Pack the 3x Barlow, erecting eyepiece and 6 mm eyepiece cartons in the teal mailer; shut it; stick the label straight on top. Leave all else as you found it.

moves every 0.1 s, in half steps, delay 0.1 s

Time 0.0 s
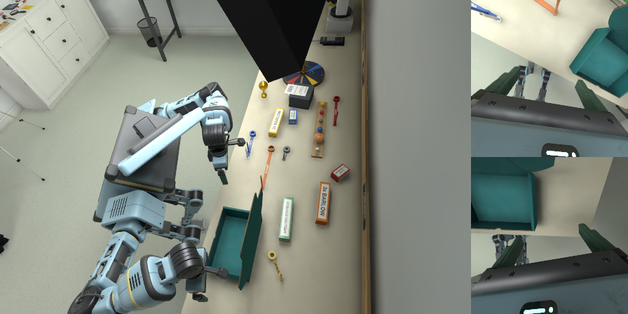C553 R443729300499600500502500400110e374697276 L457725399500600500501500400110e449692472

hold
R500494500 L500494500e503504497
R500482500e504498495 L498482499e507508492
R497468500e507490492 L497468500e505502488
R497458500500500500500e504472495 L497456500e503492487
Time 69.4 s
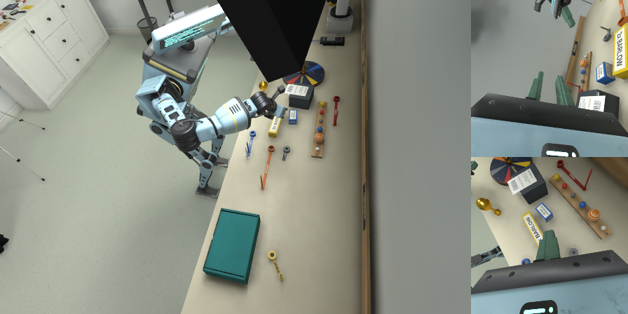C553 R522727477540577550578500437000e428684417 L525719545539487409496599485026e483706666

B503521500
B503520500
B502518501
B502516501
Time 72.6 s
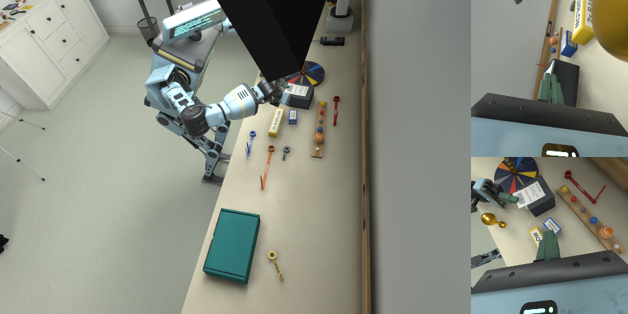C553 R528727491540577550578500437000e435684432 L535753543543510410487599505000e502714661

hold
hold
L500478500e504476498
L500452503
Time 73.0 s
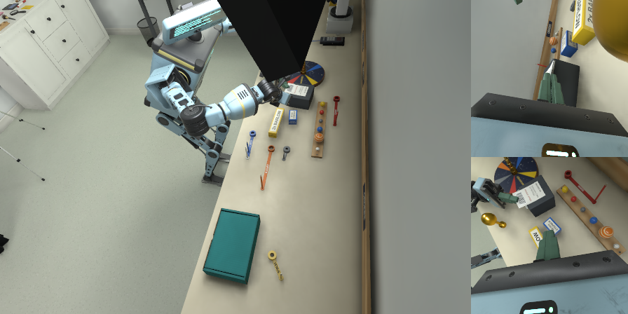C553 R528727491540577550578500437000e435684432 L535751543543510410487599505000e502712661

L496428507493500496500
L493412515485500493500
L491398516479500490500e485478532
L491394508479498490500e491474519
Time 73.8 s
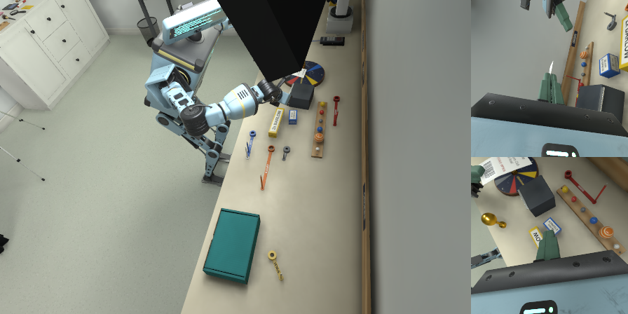C553 R528727491540577550578500437000e435684432 L527719531550499413492599494000e505696655

L460510396518486510500e531446363
L464508408516486509500e516456371
L473506440510492506500e507474413
L487502473505496504500
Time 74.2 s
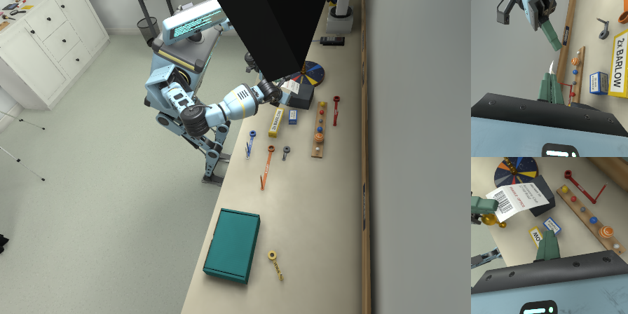C553 R528726491541576550578500437000e435684432 L520720515556509417487599502000e509687630

L498504493
hold
L498500499
hold
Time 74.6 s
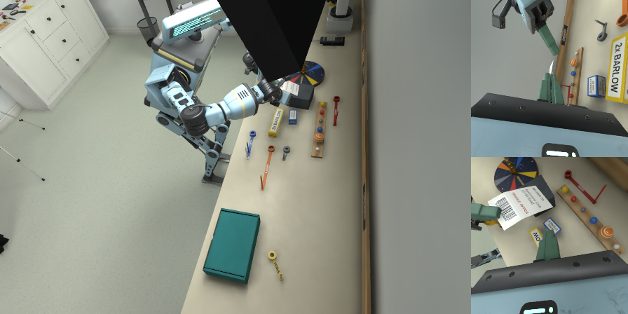C553 R528727491540577550578500437000e435684432 L520721514556510418486599503000e509687628

hold
B500499500
B500498500
L500500500 B499495500
B499493500
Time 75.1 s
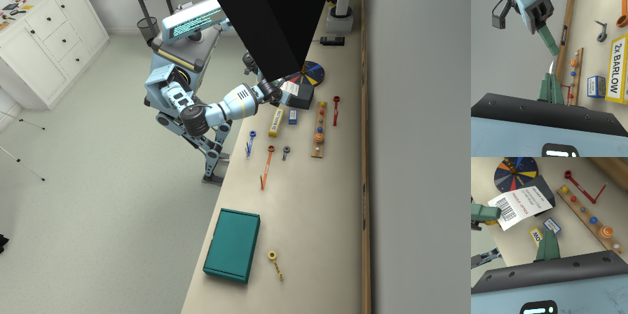C553 R528727491540577550578500437000e434684431 L519721513556510418486599503000e509687627

B499491500
B499490500
B498488500
B498486500
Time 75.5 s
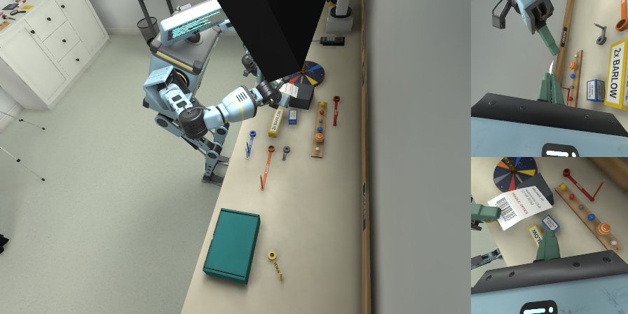C553 R526727486540577550578500437000e433684427 L518721509556510418486599503000e507687623

B498483500
B498482500
B498480500
B497479500
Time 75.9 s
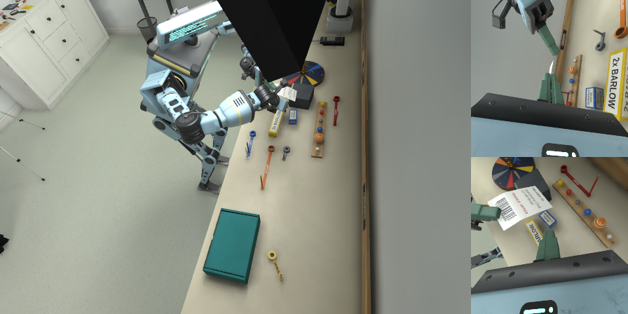C553 R523727480540577550578500437000e430684420 L515721503556510418486599503000e505687616

B497477500
B497475500
B497474500
B496473500
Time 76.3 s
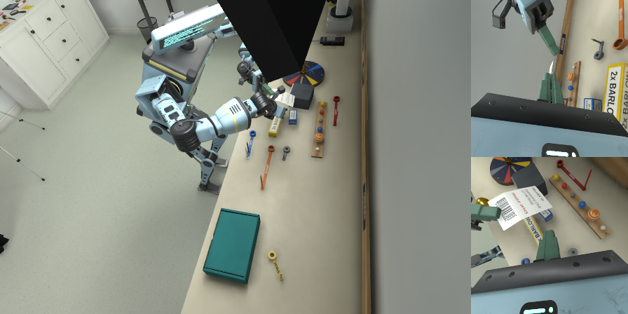C553 R519727470540577550578500437000e426684410 L511721493556510418486599503000e501687606

B496471500
B496469500
B496468499
B496467499
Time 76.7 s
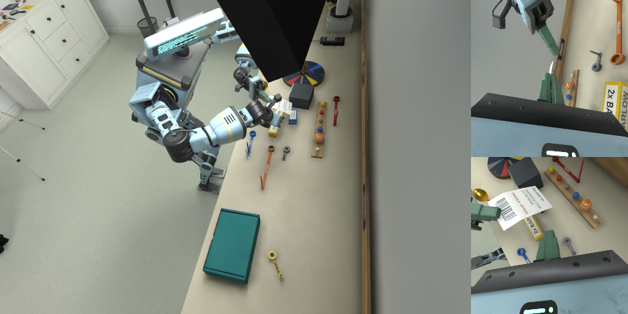C553 R515727458540577550578500437000e421684397 L506721481556510418486599503000e496687593

B496466500
B495465500
B495464500
B495463500
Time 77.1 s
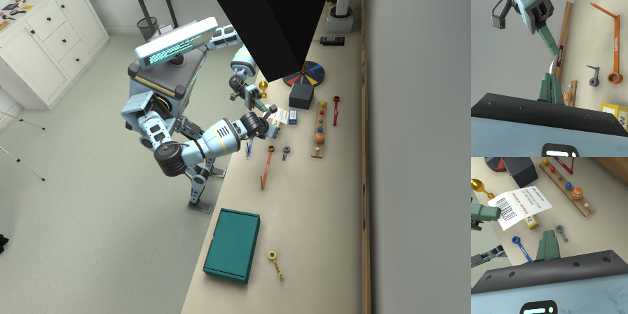C553 R508727442540577550578500437000e415684383 L500721465556510418486599503000e490687579

B495463500
B495462500
B495461500
B495460500
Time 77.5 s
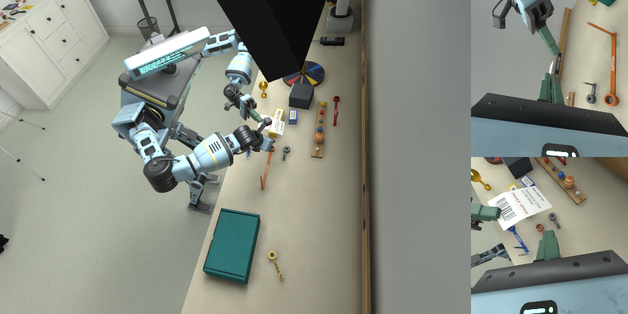C553 R502727426540577550578500437000e409684367 L494721449556510418486599503000e484687563

B495460500
B495460500
B495460500
B495460500
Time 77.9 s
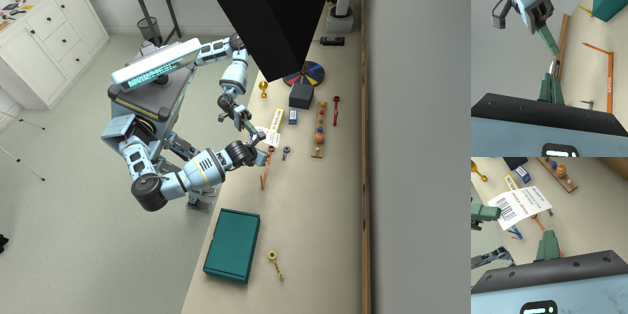C553 R495727410540577550578500437000e402684351 L487721433556510418486599503000e477687547

B495459499
B495459499
B495460500
B495460500
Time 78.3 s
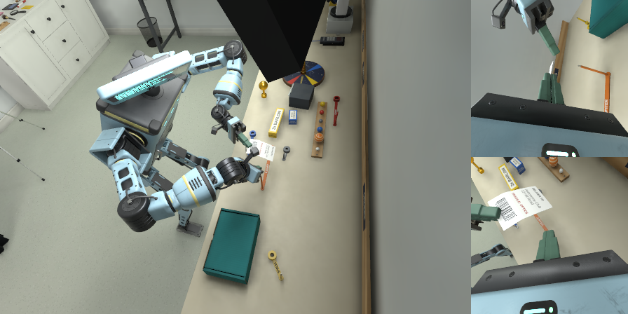C553 R489727395541577550578500437000e395684334 L481721418556510418486599503000e471687530

B495460500
B495461500
B495461500
B495462500
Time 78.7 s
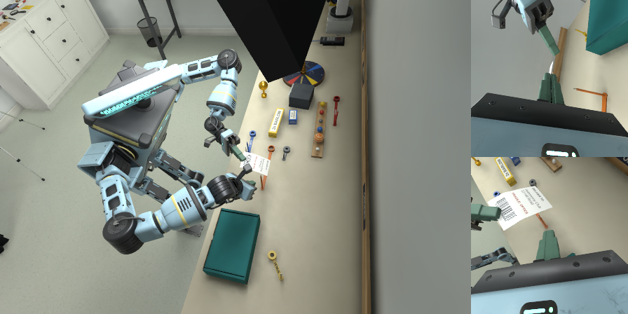C553 R482727377541577550578500437000e389684318 L474721400556510418486599503000e464687514

B495463500
B495463500
B495464500
B495465500
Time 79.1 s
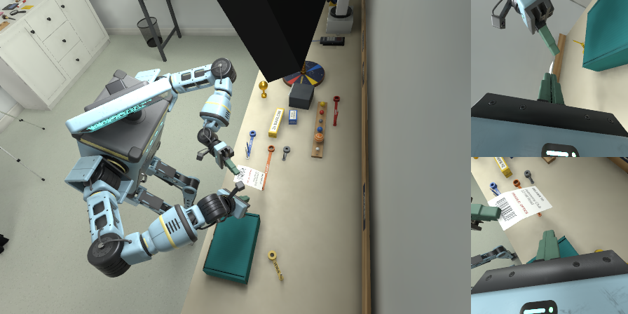C553 R477727363541577550578500437000e383684303 L468721386556510418486599503000e458687498

B496466500
B496467500
B496469499
B496470499
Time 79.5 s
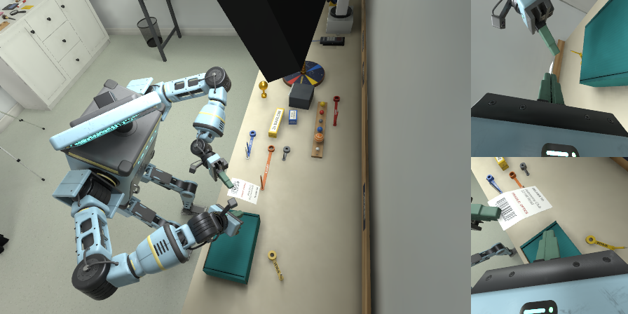C553 R471727350541577550578500437000e377684289 L463721372556510418486599503000e453687485

B496471500
B496472500
B497474500
B497476500
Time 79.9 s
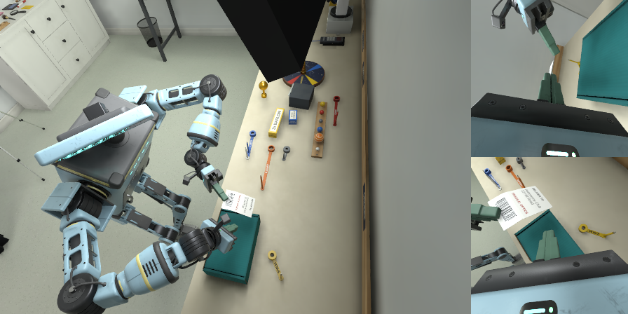C553 R466727336541576550578500437000e372684278 L457721359556510418486599503000e448687473

B497477500
B497479500
B498481500
B498482500
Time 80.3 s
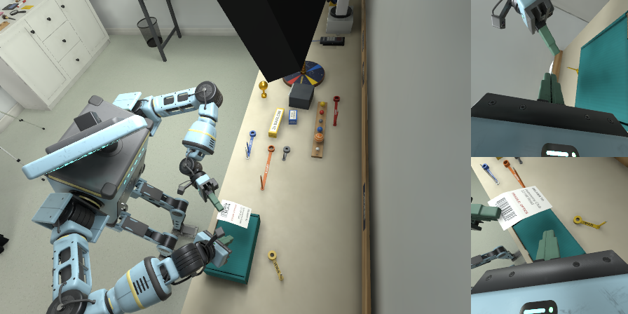C553 R462727328541576550578500437000e369684269 L454721350556510418486599503000e444687465

B498484500
B498486500
B498488500
B499490500
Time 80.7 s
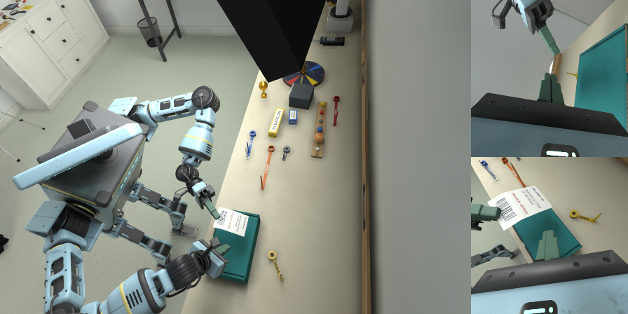C553 R460727322541577550578500437000e366684263 L452721345556510418486599503000e442687459

B499492500
B499493500
B499495500
hold
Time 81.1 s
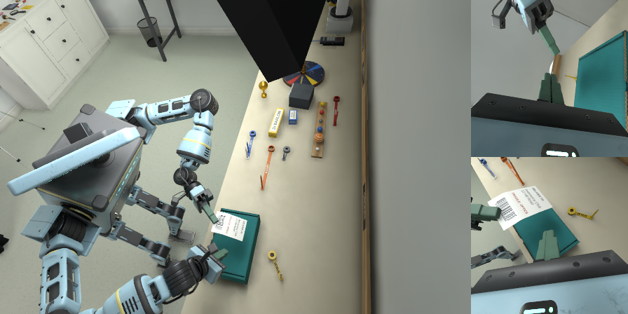C553 R459727319541577550578500437000e365684260 L451721342556510418486599503000e441687456

hold
hold
R507510501 L494544495
R511520502500498500500 L488588490e506568471
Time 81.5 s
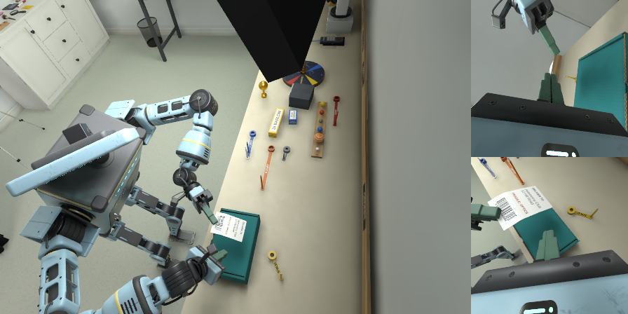C553 R459727319541577550578500437000e366684260 L450724342556510418486599503000e441690455

R516526503 L489602491e503576469
R518526507 L492590493500498500500e501568477
R517530520 L497578497e499558483
R519534533 L501564498
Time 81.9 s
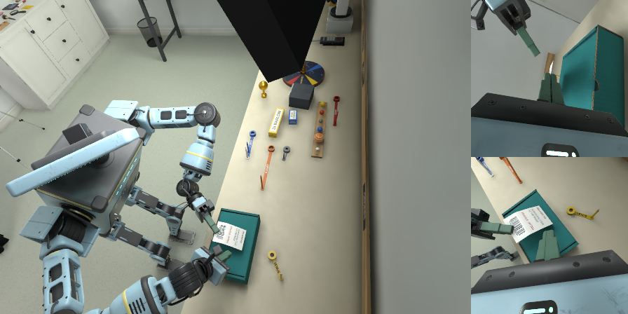C553 R462732320540577550578500438000e370687262 L448742340557510418486599503000e442704450

R523536541 L500548500
R524538545 L496534502
R523538547e539504528 L496518502
R523540547
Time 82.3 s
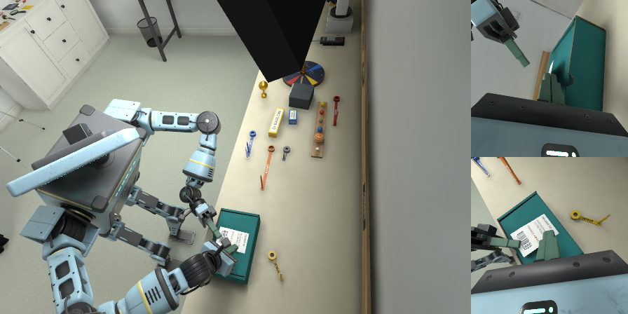C553 R467741330540577550578500438000e378689267 L448751340557510418486599503000e441711449

R517552541 L500502500
R510566535
R504556520
R502538507
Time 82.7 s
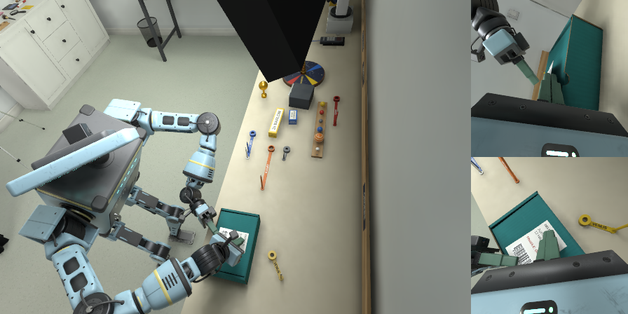C553 R470754338540577550578500438000e383694272 L448752340557510418486599503000e441711449

R500518500
hold
hold
L500494500500502500513
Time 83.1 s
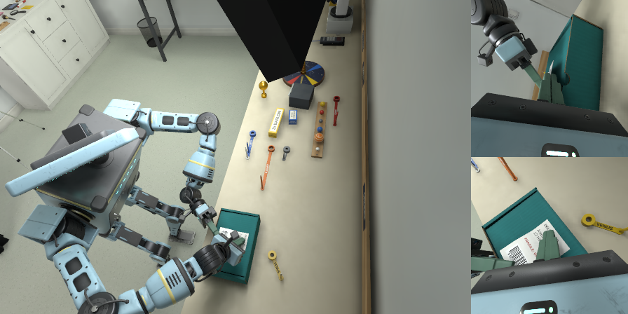C553 R470754338541576551578500438000e383694271 L448752340557510418486599503000e441711449

L497490500
L485492503
L473498506e500498494
L471500506
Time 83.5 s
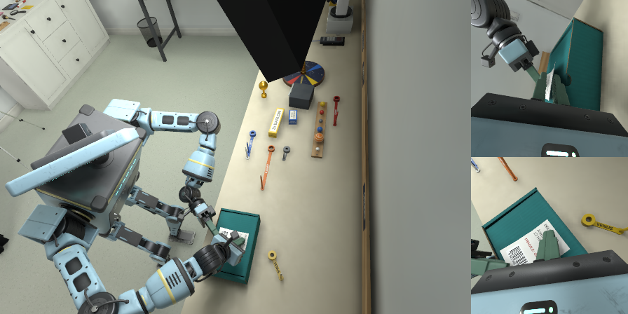C553 R470754338541576551578500438000e383695271 L446750340556510418486599503013e441710449

L474498512
R494502500 L493490547
R485490503e494480498 L516482585500498500540e502476584
R460490510 L533472600500500500540e496458605
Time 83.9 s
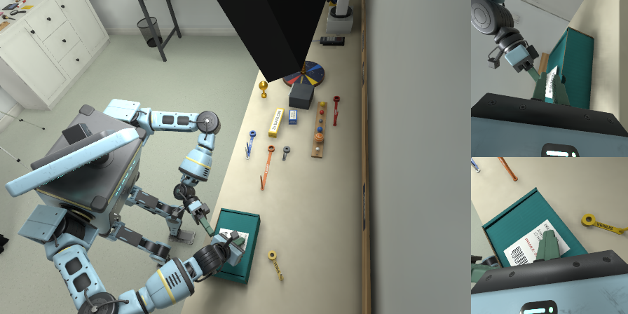C553 R469754338540576551578500438000e383693271 L442749348556511418486599503014e442708458

R442494515 L542464595500500500540e488454611
R455512509 L555456583500500500534e479452606
R485520503 L569448573e472448600
R500516500 L577444570e464452596
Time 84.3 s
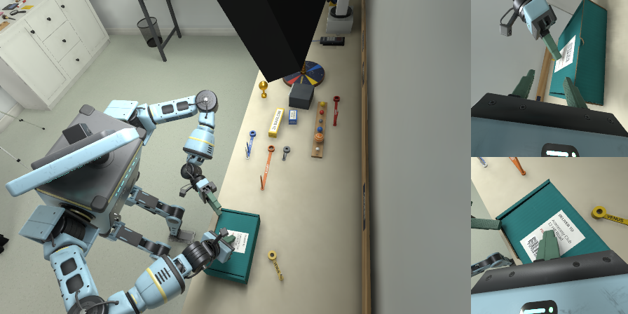C553 R460754341541576551578500438000e379690268 L455739369557510418486599503070e437697481

R500510500 L573450566e462466583
R496500502 L547468541e475480550
R486490504 Le493490515
R461490508 L501498498
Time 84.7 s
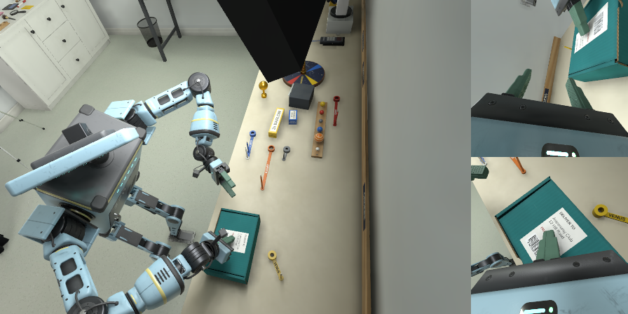C553 R459754341540576550578500438000e378689268 L465732378556511418486599503070e432692493

R441498513
R457512510
R485520505
R500516500
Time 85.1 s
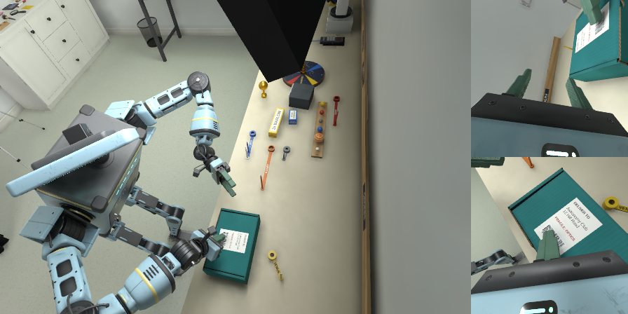C553 R451755343541576550578500438000e375688265 L465731378556510418486599503070e432692493

R500512500
hold
hold
R498476496497500503540e496486499
R495440485497500503540e480470493
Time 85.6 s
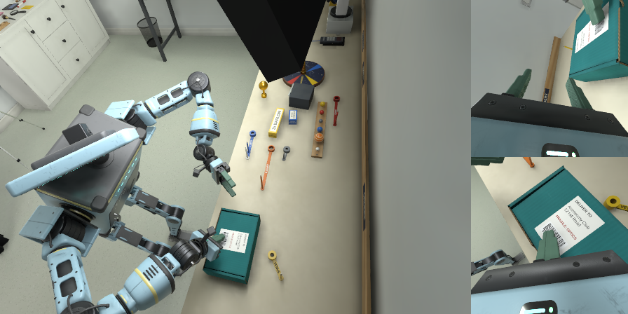C553 R450754343540576551578500438000e374687265 L465732378557511418486599503070e432691492

R486422456500498500540e451476474
R468436427502498501540e428496458
R465432412501500498535e419496459
R464446410e422506464
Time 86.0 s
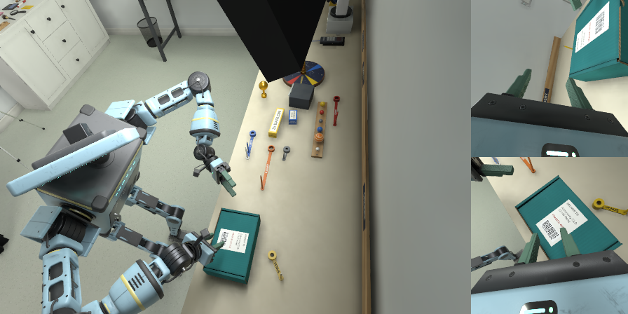C553 R445738329540577550578500438063e360684258 L465731378556511418486599503070e432692493

R467444416e427506471
R472450425e439506479
R479468450e462504488
R491486477e483500496
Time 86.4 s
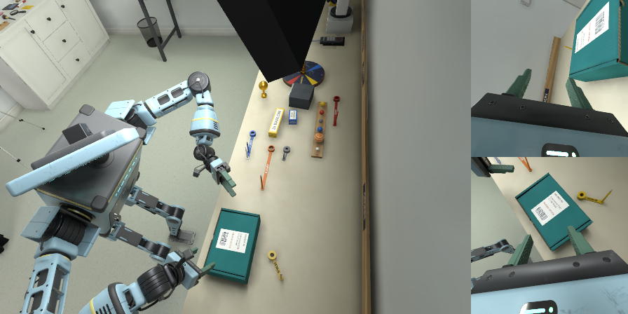C553 R439728314540576550578500438070e347685253 L465732378556511418486599503070e432692493

R499496492
hold
hold
hold
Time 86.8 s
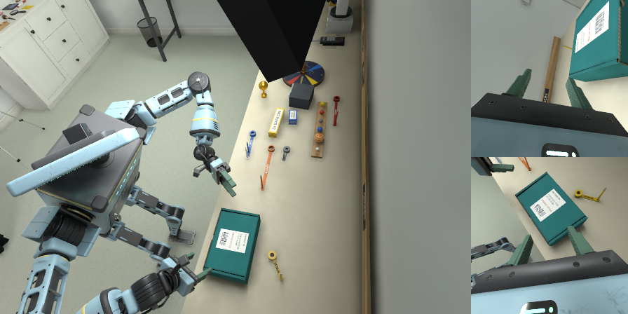C553 R439727312540577550578500438070e346685253 L465732378557511418486599503070e432692493

hold
hold
hold
hold
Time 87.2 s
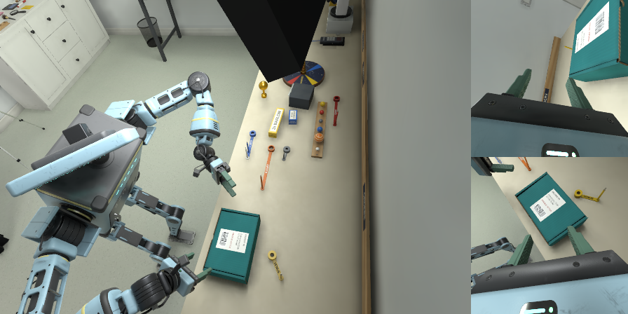C553 R439727312540577550578500438070e346685253 L465732378557511418486599503070e432692493

hold
hold
hold
hold
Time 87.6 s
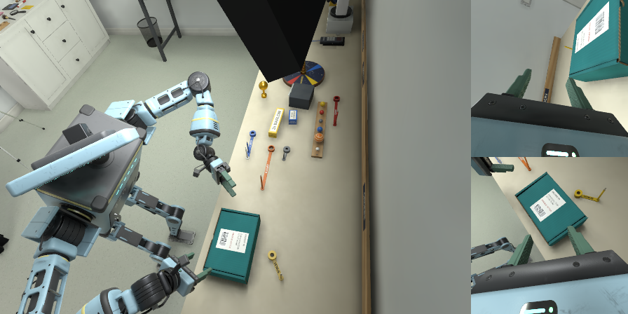C553 R439727312540577550578500438070e346685253 L465732378557511418486599503070e432692493

done
